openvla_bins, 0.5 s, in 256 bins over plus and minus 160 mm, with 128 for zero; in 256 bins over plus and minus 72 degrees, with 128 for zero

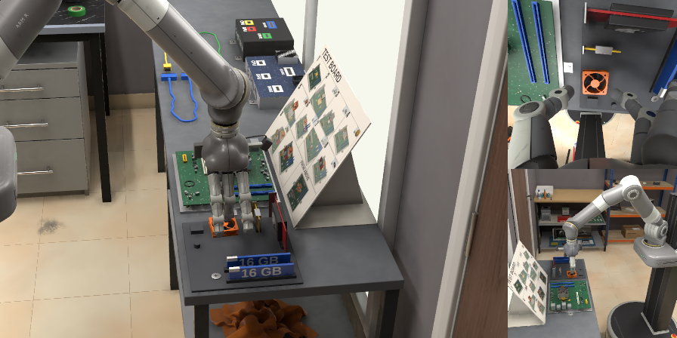R -65 72 1851, -3 85 53, 19 52 -83, 65, tips 0 -45 176, 30 125 157, 0 43 178, -30 125 157. Camera 1106, 3 -85 -52

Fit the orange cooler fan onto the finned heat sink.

128 144 132 128 126 126 110 128 128 128 128 128 128 128 128 128 128 128 128
